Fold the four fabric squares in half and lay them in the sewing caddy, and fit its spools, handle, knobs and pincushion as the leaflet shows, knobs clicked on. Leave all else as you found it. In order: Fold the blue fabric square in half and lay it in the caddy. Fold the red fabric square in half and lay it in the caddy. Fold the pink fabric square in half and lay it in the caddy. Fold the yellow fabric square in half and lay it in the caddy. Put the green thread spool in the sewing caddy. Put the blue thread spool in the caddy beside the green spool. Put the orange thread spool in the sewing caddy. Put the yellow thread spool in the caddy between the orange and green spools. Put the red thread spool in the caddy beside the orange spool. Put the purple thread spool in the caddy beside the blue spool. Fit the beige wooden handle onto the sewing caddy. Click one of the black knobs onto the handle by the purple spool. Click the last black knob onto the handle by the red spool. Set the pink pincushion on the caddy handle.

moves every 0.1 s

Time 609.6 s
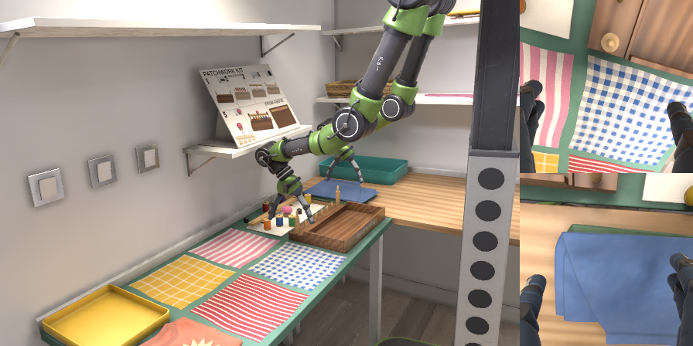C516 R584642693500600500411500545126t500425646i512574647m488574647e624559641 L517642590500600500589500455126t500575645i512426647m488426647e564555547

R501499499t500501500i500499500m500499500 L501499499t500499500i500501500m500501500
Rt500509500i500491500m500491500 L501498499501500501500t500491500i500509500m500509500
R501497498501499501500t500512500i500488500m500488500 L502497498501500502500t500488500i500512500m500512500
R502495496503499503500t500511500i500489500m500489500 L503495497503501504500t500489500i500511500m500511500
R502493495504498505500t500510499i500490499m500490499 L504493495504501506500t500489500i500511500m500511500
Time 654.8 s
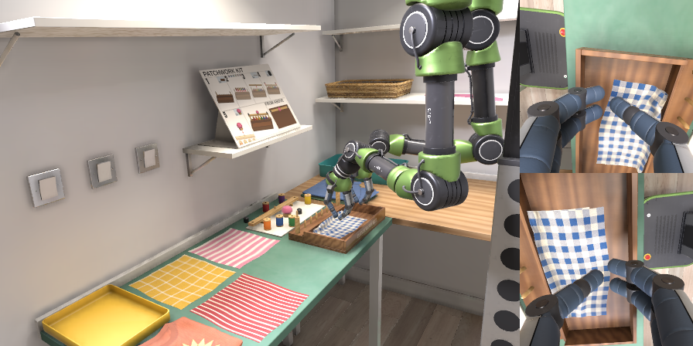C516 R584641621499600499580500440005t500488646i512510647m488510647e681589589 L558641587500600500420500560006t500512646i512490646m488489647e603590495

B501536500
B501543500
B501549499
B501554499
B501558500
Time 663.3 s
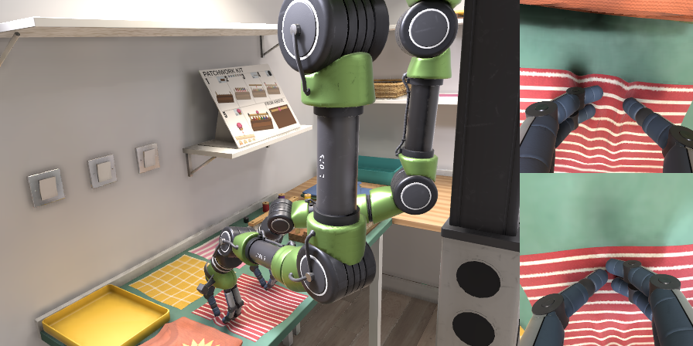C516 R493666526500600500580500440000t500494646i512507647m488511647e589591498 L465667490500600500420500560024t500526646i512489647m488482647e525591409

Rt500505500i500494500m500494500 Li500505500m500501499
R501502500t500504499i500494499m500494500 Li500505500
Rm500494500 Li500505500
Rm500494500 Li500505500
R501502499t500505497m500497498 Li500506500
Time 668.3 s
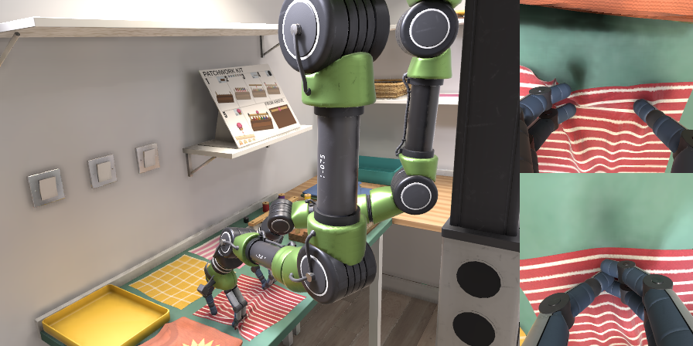C516 R493667526500600500580500440000t500499645i512503647m488504646e589591498 L465667489500600500420500560059t500536645i512458646m488461646e525591409

Lt500482496i500520499m500518498
Lt500486497i500515499m500516498
Lt500494500i500509500
L500500500t500499502m500504501
L500501500t500501502
L500501500t500502502i500502501
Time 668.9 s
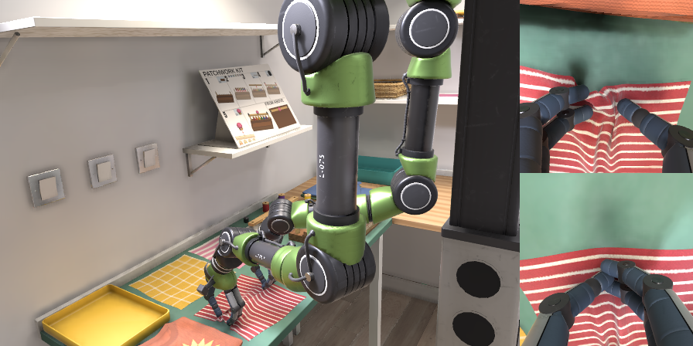C516 R493667526500600500580500440000t500499645i512503647m488504646e589591498 L465667489501600499420501560027t500521643i512474645m488479645e525591409

Lm500500501
Lt500502501m500499501
L500501500
hold
L500500500
Lt500502501
L500501500i500501500
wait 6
Ri500486493 L501499499
R501499500t500505495i500495496m500497497 L501498499t500504500i500500501m500497500
R501497500t500485500i500514499m500514500 L501495499t500508501i500496501m500492501
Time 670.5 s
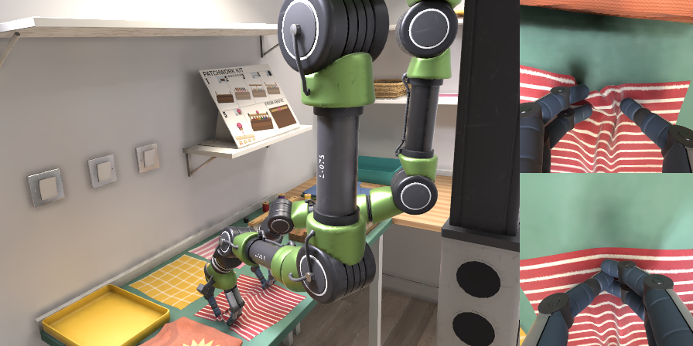C516 R493667526500600500580500440000t500499645i512503647m488504646e589591498 L465667489500600499420501560030t500523645i512474646m488478646e525591409

R501494500t500469501i500524500m500526501 L501493500t500510500i500494500m500489500
R502491499t500470502m500528502 L502491499t500508500i500494499m500491500
R502490498t500478501i500521501m500520501 L503490498t500505500i500496500
R502491498 L503490498501500500500i500498500
R503493498 L503492498
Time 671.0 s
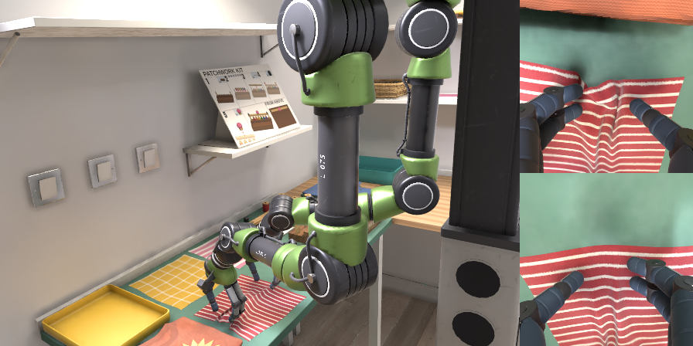C516 R493663526500600500580500440048t500466646i512531647m488533647e590591498 L466663489500600500420500560049t500534645i512467647m488467646e526591408

R504495497 L503495497
R505496496 L504496496
R507498495 L507497495
R508498494 L508498494
R508498494 L509498494
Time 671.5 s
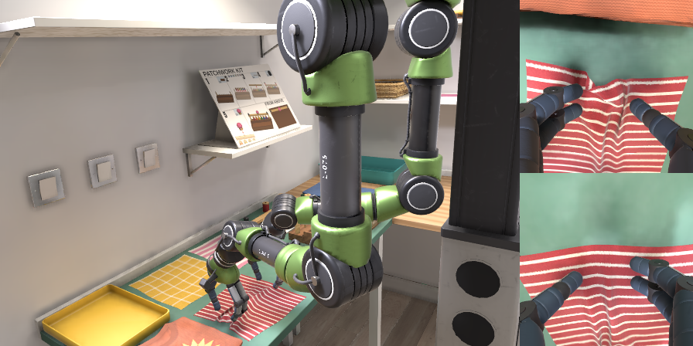C516 R495662524500600500580500440050t500466646i512533647m488533647e592591497 L468662488500600500420500560050t500534645i512467647m488467646e527591405

R508498494 L508499494
R507499495 L507499495
R506500496 L505500496
hold
L502500499
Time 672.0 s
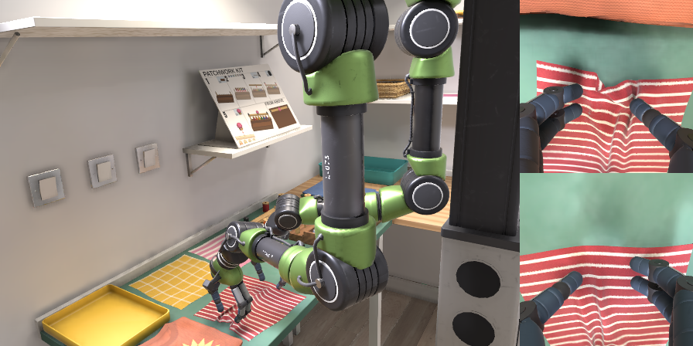C516 R497662523500600500580500440050t500466646i512533647m488533647e595591497 L470662486500600500420500560050t500534645i512467647m488467646e528591403

hold
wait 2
L500499500t500505500i500496500m500496500
L499498501t500513500i500487500m500487500
L497498503t500516500i500484500m500484500
L495498504
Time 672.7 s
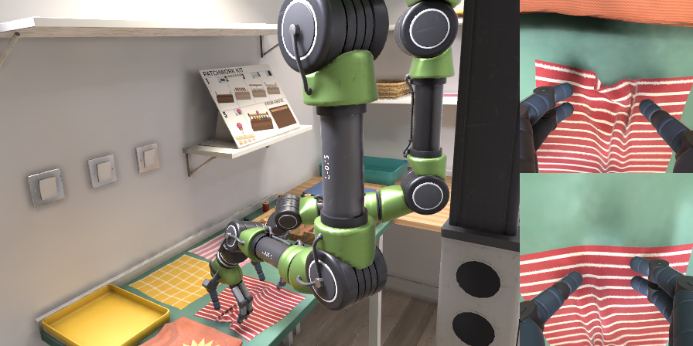C516 R497662523500600500580500440050t500466646i512533647m488533647e595591497 L469662487500600500420500560074t500546646i512455647m488455647e528591404

L494498504
L494499504
hold
L498501502
L500503500
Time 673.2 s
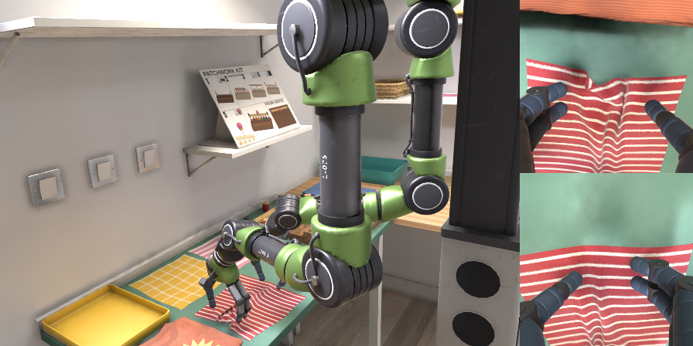C516 R497662523500600500580500440050t500466646i512533647m488533647e595591497 L467662488501600500420500560082t500550645i512451647m488451646e527591406

L500506500
L501508500
L501508500
L501507500
L501505500
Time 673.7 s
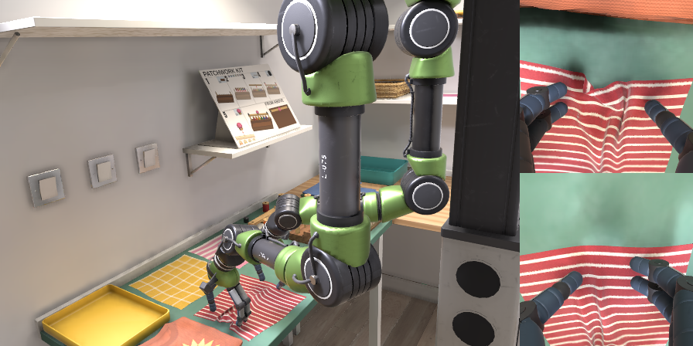C516 R497662523500600500580500440050t500466646i512533647m488533647e595591497 L467665488501600500420500560082t500550645i512451647m488451646e526591406

hold
hold
L500500499
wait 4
L501500500
L501501500
hold
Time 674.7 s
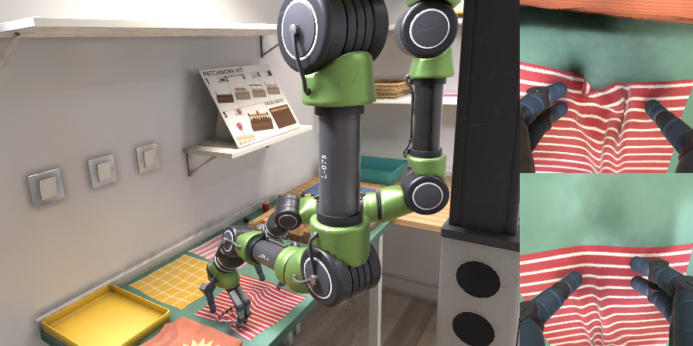C516 R497662523500600500580500440050t500466646i512533647m488533647e595591497 L467665488501600500420500560082t500550645i512451647m488451646e526591406

L501501499
L501501499
L501502499
hold
hold
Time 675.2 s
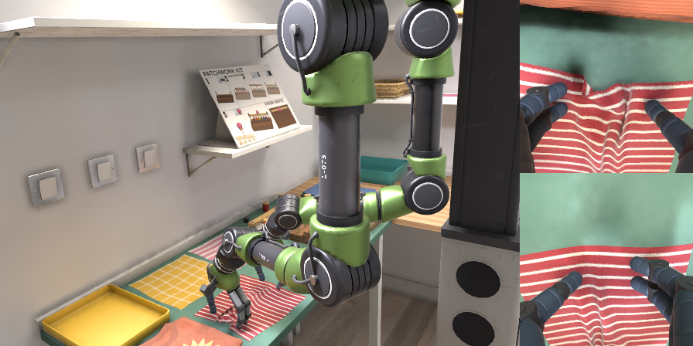C516 R497662523500600500580500440050t500466646i512533647m488533647e595591497 L467666488501600500420500560082t500550645i512451647m488451646e526591406

L500501500
hold
hold
hold
hold
Lt500508500i500492500m500492500
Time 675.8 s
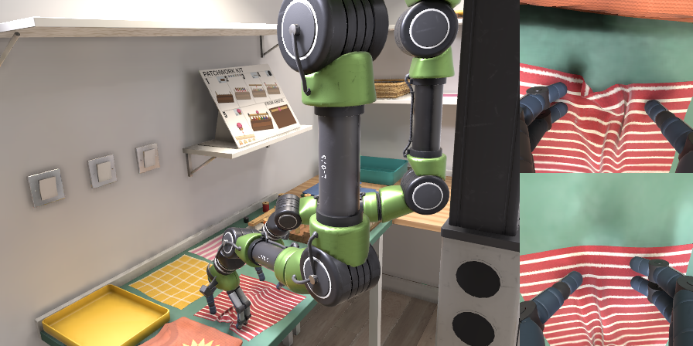C516 R497662523500600500580500440050t500466646i512533647m488533647e595591497 L467667488500600500420500560083t500550645i512451647m488451646e526591407

L501500499t500517500i500483500m500483500
L501501499t500524500i500477500m500476500
Lt500518500i500482500m500482500
L501501500
L501501500
hold
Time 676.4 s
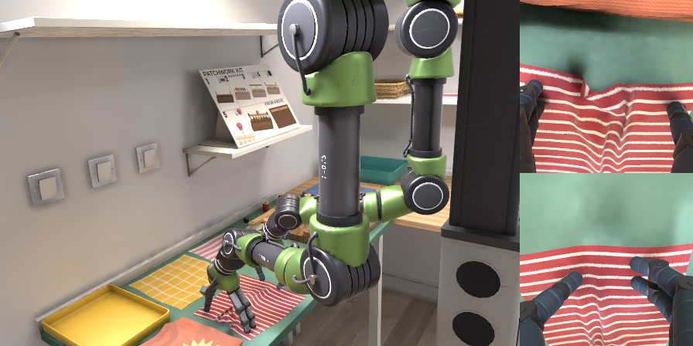C516 R497662523500600500580500440050t500466646i512533647m488533647e595591497 L467667488500600500420500560126t500575646i512426647m488426647e526591407

hold
hold
hold
Li500500499
Lt500500499
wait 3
Li500500501
hold
